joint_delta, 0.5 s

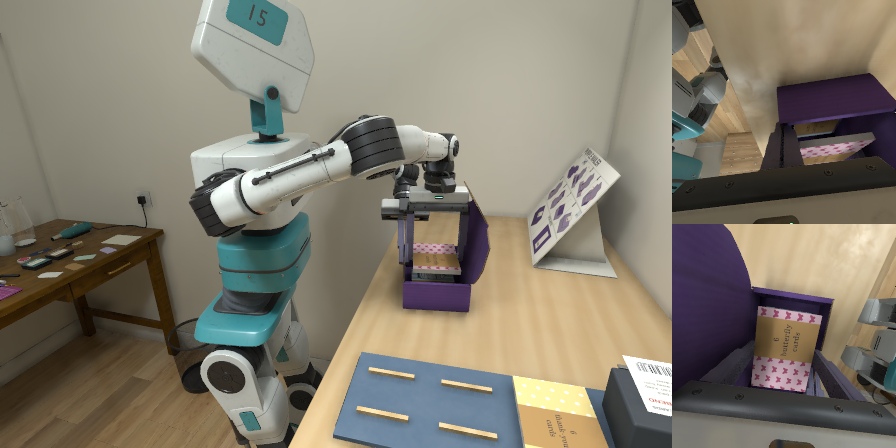R joints 112 10 -108 83 -66 80 -22, 466 -9 93, 0 0 -100, -100 1 0, 104. L joints 86 54 -93 118 -73 49 -35, 393 50 49, -1 -66 -75, 100 -1 0, 3. Torso joints 390. Base. Camera 383 -880 498, -17 92 -35, 99 16 -4

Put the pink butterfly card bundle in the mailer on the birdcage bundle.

R494496499499495493503490 L497502501500503497496497 B500500500
